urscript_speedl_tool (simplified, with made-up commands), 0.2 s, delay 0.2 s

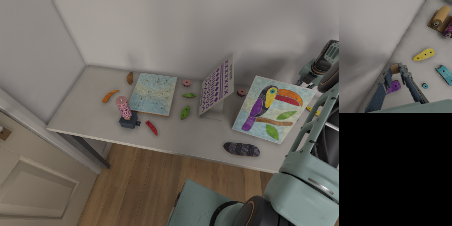R 658 643 558, 25 95 18, 58 0 -82, 23. Base. Camera 722, 0 84 55, 100 0 0

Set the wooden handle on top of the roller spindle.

speedl(in_tool([-0.055, -0.113, -0.176, 0.23, 0.02, -0.71]), a=5)
rq_move(225)
set_base([0.000, 0.000, 0.00])
